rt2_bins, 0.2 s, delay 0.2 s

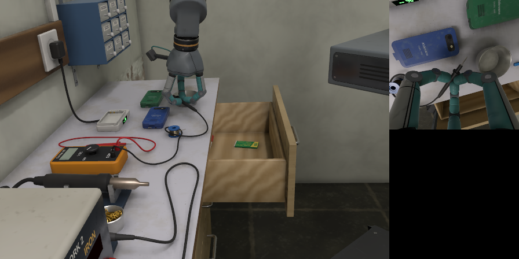R 508 332 220, 19 0 -98, 3 -100 0, 3, tips 0 -15 132, 7 4 131, -5 4 131. Camera -267 898 552, 73 -56 -39, -63 -77 -7

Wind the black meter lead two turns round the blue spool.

0 129 135 128 128 127 157 255 128 128 128 128 128 128 128 128 128
